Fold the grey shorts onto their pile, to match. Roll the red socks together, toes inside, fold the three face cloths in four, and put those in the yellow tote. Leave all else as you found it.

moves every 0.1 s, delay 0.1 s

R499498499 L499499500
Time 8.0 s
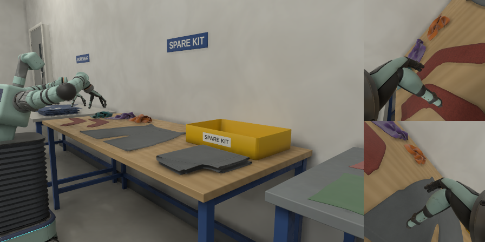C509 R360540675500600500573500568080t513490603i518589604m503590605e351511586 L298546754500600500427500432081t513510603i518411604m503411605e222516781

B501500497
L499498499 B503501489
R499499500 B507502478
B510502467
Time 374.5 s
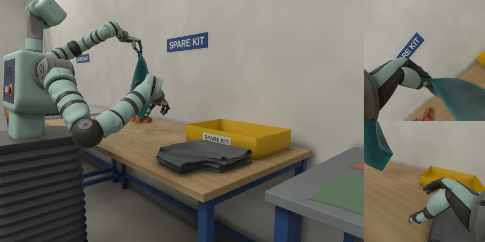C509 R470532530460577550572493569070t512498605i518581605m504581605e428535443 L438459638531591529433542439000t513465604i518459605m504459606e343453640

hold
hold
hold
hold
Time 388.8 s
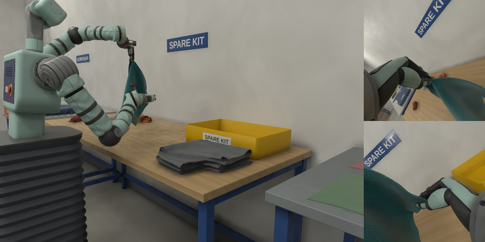C509 R450523624474512596597500526002t513530606i519545606m504544606e425552511 L427469632506591542488542410000t513464604i518459605m504460606e353437621

Rt502523491i498486494m500494496
Rt503533485i498479490m500491494
Rt504535482i498477488m501490494
hold
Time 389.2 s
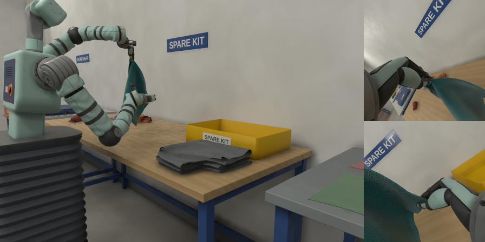C509 R450523624474512596597500526000t511531606i515545606m502542605e425552511 L427469632506591542488542410000t513464604i518459605m504460606e353437621

hold
hold
hold
hold
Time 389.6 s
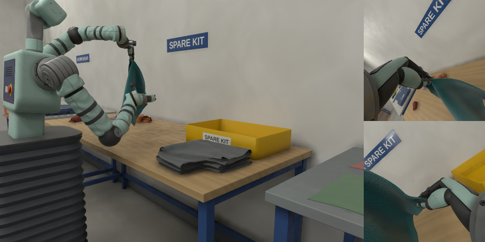C509 R450523624474512596597500526000t514532606i518545606m503541605e425552511 L427469632506591542488542410000t513464604i518459605m504460606e353437621

hold
hold
hold
hold
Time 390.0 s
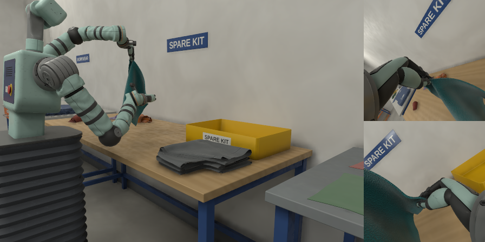C509 R450523624474512596597500526000t514532606i518545606m503541605e425552511 L427469632506591542488542410000t513464604i518459605m504460606e353437621

hold
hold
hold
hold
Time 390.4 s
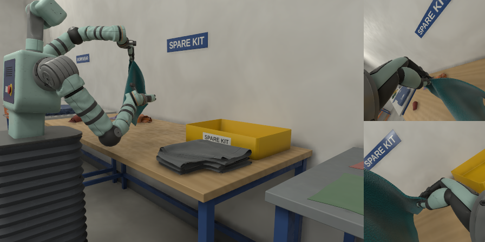C509 R450523624474512596597500526000t514532606i518545606m503541605e425552511 L427469632506591542488542410000t513464604i518459605m504460606e353437621

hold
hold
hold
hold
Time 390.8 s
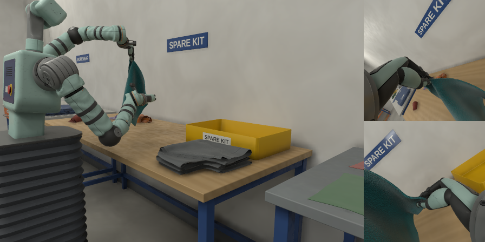C509 R450523624474512596597500526000t514532606i518545606m503541605e425552511 L427469632506591542488542410000t513464604i518459605m504460606e353437621

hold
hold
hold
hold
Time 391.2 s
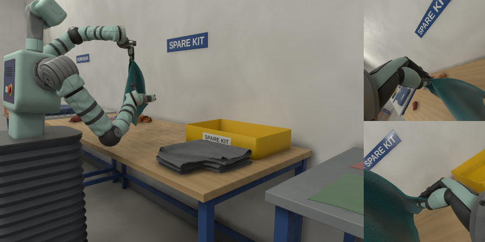C509 R450523624474512596597500526000t514532606i518545606m503541605e425552511 L427469632506591542488542410000t513464604i518459605m504460606e353437621

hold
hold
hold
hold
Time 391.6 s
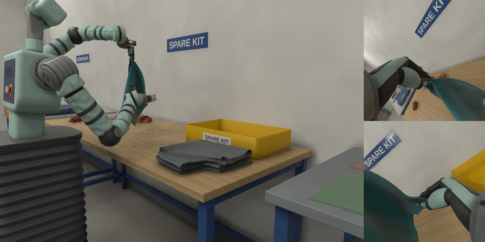C509 R450523624474512596597500526000t514532606i518545606m503541605e425552511 L427469632506591542488542410000t513464604i518459605m504460606e353437621

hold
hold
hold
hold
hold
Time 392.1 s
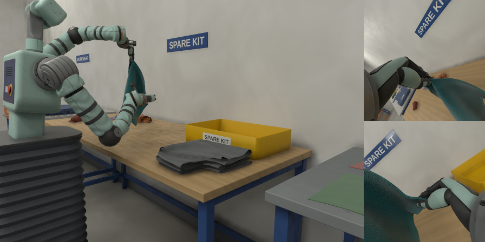C509 R450523624474512596597500526000t514532606i518545606m503541605e425552511 L427469632506591542488542410000t513464604i518459605m504460606e353437621

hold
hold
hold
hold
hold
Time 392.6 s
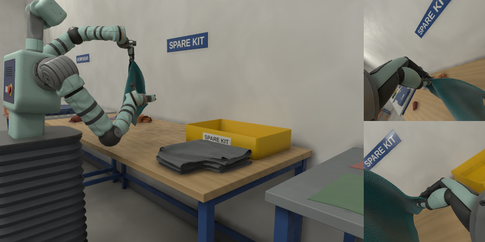C509 R450523624474512596597500526000t514532606i518545606m503541605e425552511 L427469632506591542488542410000t513464604i518459605m504460606e353437621

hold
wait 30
R500496497497499498500 L498501500499501500500
R502493495494498497500 L496503501498503500500
R504490493491497496500 L495505503497506499500
